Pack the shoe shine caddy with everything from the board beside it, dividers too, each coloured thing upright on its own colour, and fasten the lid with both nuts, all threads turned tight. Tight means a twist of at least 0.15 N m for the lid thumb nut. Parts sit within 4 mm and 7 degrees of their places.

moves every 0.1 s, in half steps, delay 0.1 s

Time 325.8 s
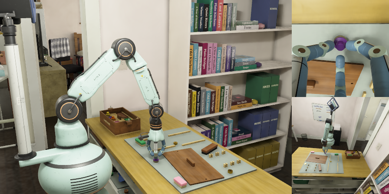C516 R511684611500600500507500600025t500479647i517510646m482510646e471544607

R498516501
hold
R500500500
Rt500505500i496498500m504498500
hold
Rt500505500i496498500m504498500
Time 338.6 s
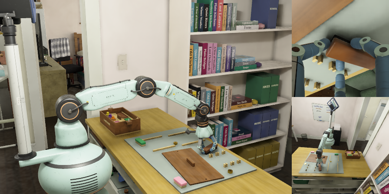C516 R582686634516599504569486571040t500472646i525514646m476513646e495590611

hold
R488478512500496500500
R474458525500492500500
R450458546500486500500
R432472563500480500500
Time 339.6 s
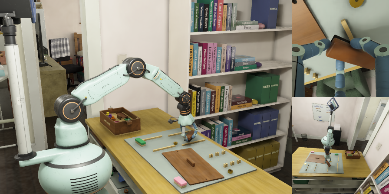C516 R553674661516598508545485588040t500472646i525514646m476513646e479565625

R423480573500476500500
R423480573502476499500
R421480574501478497500
R421480572499478498500
R422482572500476500500
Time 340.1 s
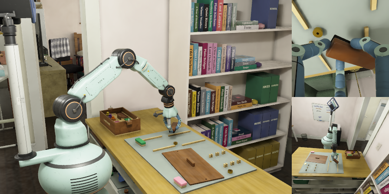C516 R534670680516598511526485595040t500472646i525514646m476513646e466556634

R425482573502476499500
R425482573501478497500
R423480573499478498500
R421480572499476498500
R424480571501478497500
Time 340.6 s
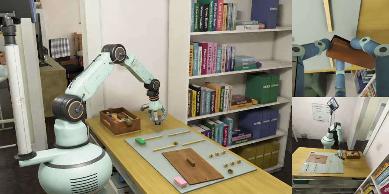C516 R513665700515598514505485599040t500472646i525514646m476513646e453552641

R423482573502478499500
R423482573501476497500
R423482573501476497500
R421480574501478497500
R423480573501478497500
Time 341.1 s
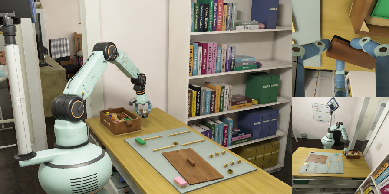C516 R491660720515597518483485597040t500472646i525514646m476513646e442551648

R422482572501476497500
R422482572501478497500m514494494
R421482574501478497500
R425484573500478496500
R431500566500478496500
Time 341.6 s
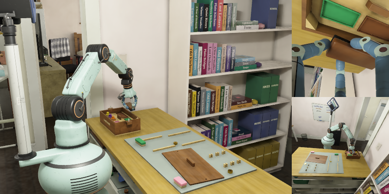C516 R470655740514597521462486592040t500472646i525514646m477513646e431555656

R440518557503482497500
R456540544502488499500
R474554525502492499500
R488560512
R495552504
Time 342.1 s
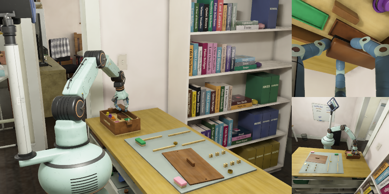C516 R460667750514596523452486587040t500472646i525514646m477514646e427565663

R500530500
hold
Ri485494494
hold
hold
R499502498
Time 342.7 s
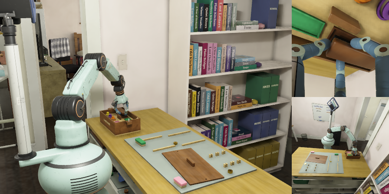C516 R460669750514596523453486587040t500472646i525514646m477514646e428567663

R501504497499500503500
R502506499
R500510500
R500512500
R500510500
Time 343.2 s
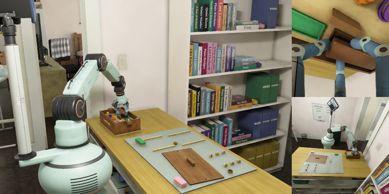C516 R460671750512597523453486587040t500472646i525514646m477514646e428568664

hold
hold
hold
Rt500505499i492497498m507497498
Rt500501500i499500500m501500500
Rt500498500i502501500m498501500
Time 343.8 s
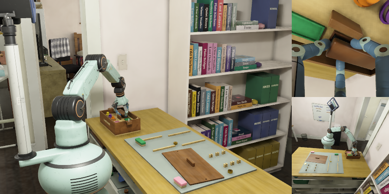C516 R460672750512597523453486587041t500472646i526515647m476514647e428569664

Rt500496500i503502500m497502500
hold
Rt500498500
Rm498501500
Rt500499500
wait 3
R500472496
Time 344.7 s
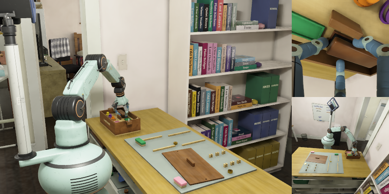C516 R460672750512597523453486587050t500467646i529517647m472517647e428569664

R505446487i499499500m501499500
R514442459496498502500t500504499i494496498m506497498
R526454431495498502500t500501500i499499500m501499500
R534472413493498503500t500504499i494497498m506497498
R535486406491498504500t500499501i501501501m498501501
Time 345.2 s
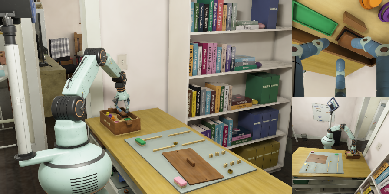C516 R464661739511597521452487587044t500469646i526515646m474515646e430554655

R537492405491498504500
R537494405491500504500t500499501
R536494403491500504500
R536494403491498504500
R538492402491498504500i501500500
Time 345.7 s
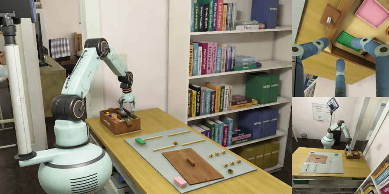C516 R473659713507599514451491587045t500469647i526515647m473516647e434543644

R536492403491498504500
R536494403491498504500
R536494403491498504500
R536496403491498504500
R536500408493498503500
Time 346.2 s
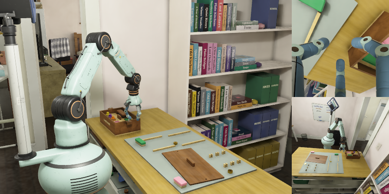C516 R483657686503600507450496586046t500469647i527515647m473516647e439535633

R534512413493498503500
R530526421492500501500
R522542440494500501500
R514552459495498502500
R510560474
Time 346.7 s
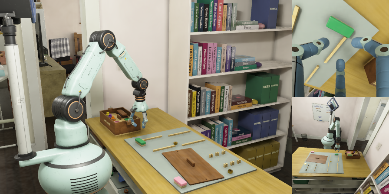C516 R491664665501600502449499586046t500469647i527515647m473516647e447537629

R505562487
R501558493
R501550497
R500530500
R500510500
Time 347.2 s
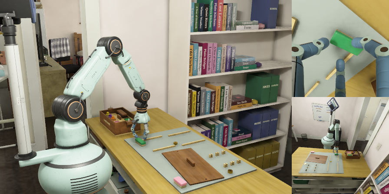C516 R492679662500600500448500586046t500469647i527515647m473516647e453544634

hold
hold
R500516500
R500530500
R500536500
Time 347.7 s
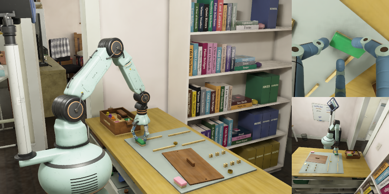C516 R492682662500600500448500586046t500469647i527515647m473516647e454546635

R500530500
R500518500
hold
hold
Rt500506500i495497500m505497500
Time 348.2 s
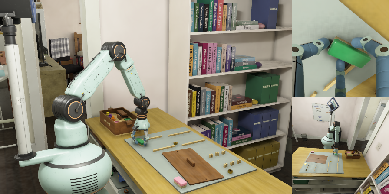C516 R492687662500600501448500586046t500469647i527515647m473516647e456549637

hold
Rt500506500i495497500
Rt500506500i495497500m505497500
Rt500501500i499500500m502499500
Rt500505498i494497497m506496497
Rt500508496i488493495m511494495
Rt500512495i484491493m515492493
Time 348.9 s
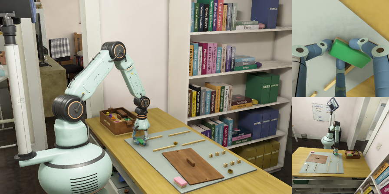C516 R492686662500600501448500586034t500476647i522513647m478513647e456549637

hold
hold
R498468501
R499436503
R496414511
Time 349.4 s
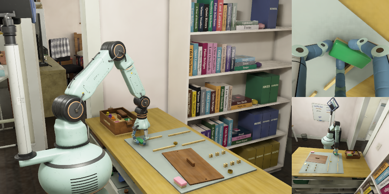C516 R492680662500600501448500586032t500477646i521512647m479512646e453545634

R493406523
R485412546501502497500
R479428566
R475450586501502497500
R470470599503502497500
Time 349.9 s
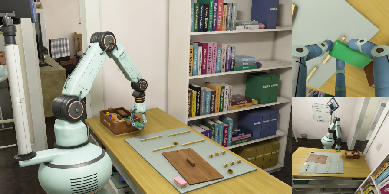C516 R487659677503600501449500586032t500477646i521512647m479512646e441536632

R467488604503502497500
R466498605503502497500
R466504607505502496500
R466504607505502496500
R466504607505502496500
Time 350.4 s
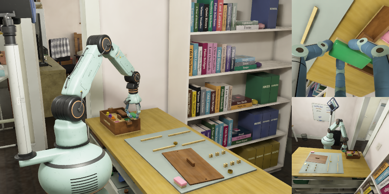C516 R478658705507600503451500587032t500477646i521512647m479512646e436544644

R467508604505502496500
R474524584505502496500
R479540562
R489550535
R496550515
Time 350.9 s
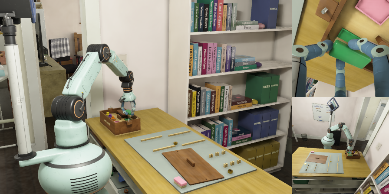C516 R472665726509599505452500588032t500477646i521512647m479512646e434557656

R499532503502500499500
R500510500
hold
hold
hold
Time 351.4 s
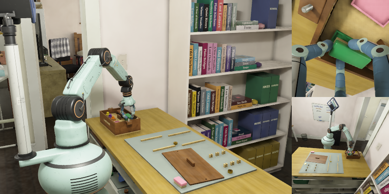C516 R472669726510599506452499588032t500477646i521512647m479512646e435559657

R502502499
R502506499501498502500
R502508499
R500510500
R500510500
R500510500
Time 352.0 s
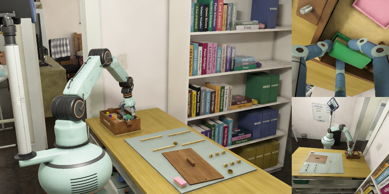C516 R472672726509599506452499587032t500477646i521512647m479512646e435561658

R500506500
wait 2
Rt500507497i489495495m511495495
Rt500502499i496498499m504498499
Rt500499500i501500500m499501500
Rt500497500i503501500m497502500
Rt500496500i504502500m496502500
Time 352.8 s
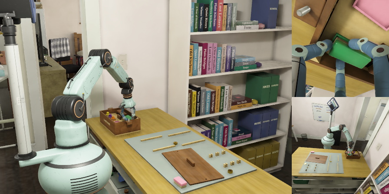C516 R472673726509599506452499587036t500475647i523513647m477513647e435561658

hold
Rt500497500m499501500
hold
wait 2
R501470497
R504438489500502500500t500496500i502502500m497501500
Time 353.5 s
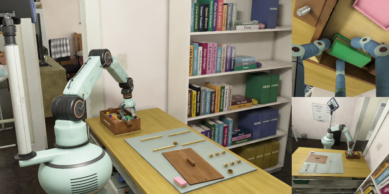C516 R472670726509599506452499587042t500471646i526514647m475515647e435560657

R512424468501506502500
R522434442499510503500
R531460418499514503500m499501500
R536490403500516504500
R538506398498518505500
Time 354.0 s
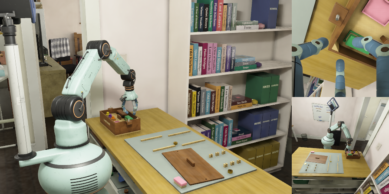C516 R478657709507600506461497592049t500468646i528516647m472516647e436545645

R539510395497518503500
R539510395497518503500
R539510395497520503500
R540512397497518503500
R541512394497518503500
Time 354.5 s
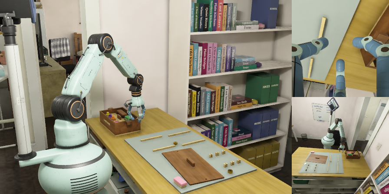C516 R488660683505600504476497597049t500468646i528516647m472516647e442537633

R539510395499518503500
R539512395497518503500
R539512395497518503500
R538512398497518503500
R538510398496518502500
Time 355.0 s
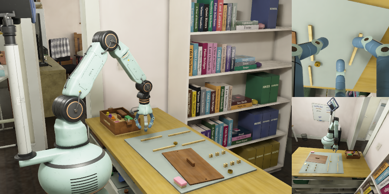C516 R500663652502600503495497600049t500468646i528516647m472516647e450534622

R538510398496518502500
R540510397497518503500
R540512397497518503500
R539512395496520502500
R538512398496518502500
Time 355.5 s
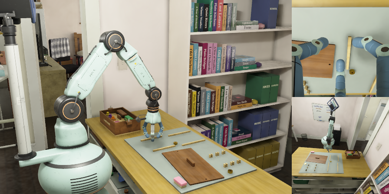C516 R509666626499600501510499599049t500468646i528516647m472516647e460535610

R538512398496518502500
R540510397496518502500
R539512395495518502500
R538512398496518502500
R540512397496518502500
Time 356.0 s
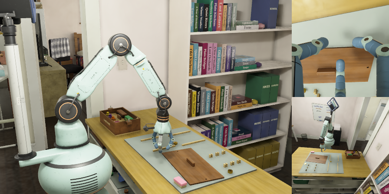C516 R520669597497600499527502596049t500468646i528516647m472516647e470538595

R540510399496518502500
R538510398495518502500
R540512397495518502500
R538512402496518502500
R535514410496516502500
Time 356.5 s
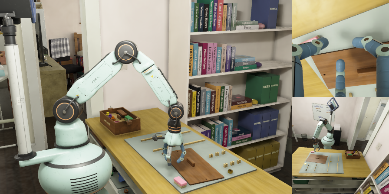C516 R531672566493600497545506589049t500468646i528516647m472516647e478545580

R524526435496510500500
R513538466497506499500
R505526487
R501508497
hold
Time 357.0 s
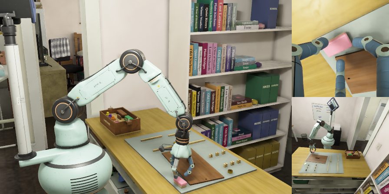C516 R535678557493600496550507586049t500468646i528516647m472516647e483551574

hold
R500518500
R500534500
R501538502
R501532502
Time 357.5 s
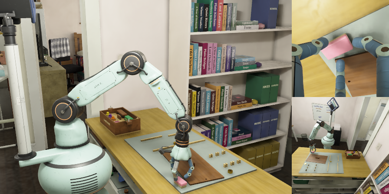C516 R535684557493600496550507587049t500468646i528516647m472516647e485555574

R500520500
hold
hold
Rt500504500i495497499m505497500
hold
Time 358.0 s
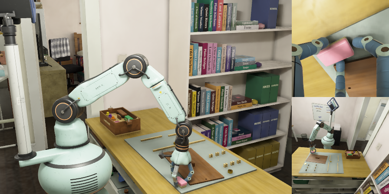C516 R535687557493600496550507587047t500468646i528516647m473516647e486557573

Rt500504501i495497500
Rt500504500i496498500m505497500
Rt500505500i499499500m505497500
Rt500502499i498499499m503498499
Rt500505498i493496497m507496497
Rt500508496i488493495m511493494
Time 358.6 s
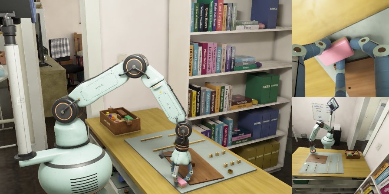C516 R535687557493600496550507587038t500473647i523514647m477513647e486557573

Rt500508497i489494496m510494495
hold
hold
R493478514t500508497
R483460531m510494495
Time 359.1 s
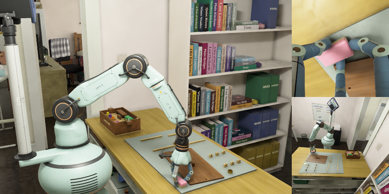C516 R534685558493600496550507587036t500473646i522513646m478513646e486555574

R470464559i490494496m511493495
R458478582499500503500t500509497
R452484594499502503500i489494495
R452486594i488493495m512493495
R452486594501500502500t500511496i487493494m513492494
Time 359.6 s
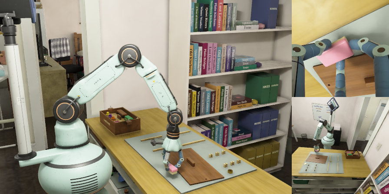C516 R522678582492600495550508586036t500473646i522513646m478513646e478545588

R452488594500500504500
R451488596
R452486594
R453486591
R452486594501502502500
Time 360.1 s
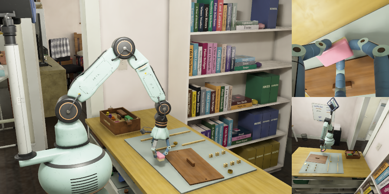C516 R509674607491599494550510586035t500474646i522513646m478513646e469540604

R451486596
R453488595499500503500
R452488594
R452488594502500504500
R452486594502502504500
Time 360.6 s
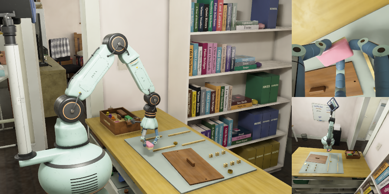C516 R497671631489599493550511586035t500474646i522513646m478513646e458537618

R453486595
R453486595
R454486595501500502500
R454488593
R453488595501502502500
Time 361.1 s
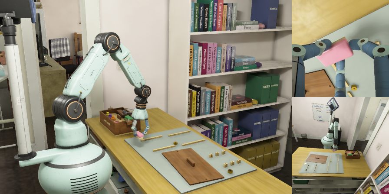C516 R483668657488599493551512585035t500474646i522513646m478513646e448537629

R453488595
R452488594501500502500
R452488594500500504500
R452486594
R454486593
